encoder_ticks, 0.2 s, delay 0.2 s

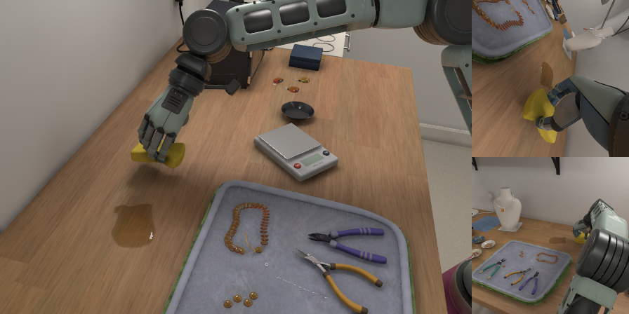R joints -16 34 45 80 13 52 -93, 699 500 61, 23 20 -95, -67 74 0, 32, tips 13 13 105, 18 58 106, 3 58 106, -11 51 102, -24 53 92. Camera 97 733 547, 66 -43 -62, -51 -86 5
1864,2433,2557,2960,2199,2642,986,32,13,13,105,18,58,106,3,58,106,-11,51,102,-24,53,92

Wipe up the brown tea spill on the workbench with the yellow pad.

1862,2410,2587,3039,2213,2597,971,18,13,19,104,18,55,106,3,56,104,-11,50,102,-23,51,92
